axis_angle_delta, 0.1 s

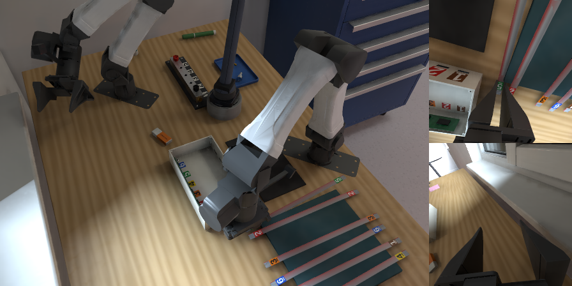R 286 -337 122, 83 35 -43, 39 -92 0, 75. L 321 214 12, 0 0 -100, 58 81 0, 12. Camera 747 297 773, -60 -26 -76, -41 91 0

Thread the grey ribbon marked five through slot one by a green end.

right position: 0.0 0.0 0.0
left position: 0.0 0.0 0.0; rotation: -0.58 -0.66 -0.48 0.3; gripper: 1.1
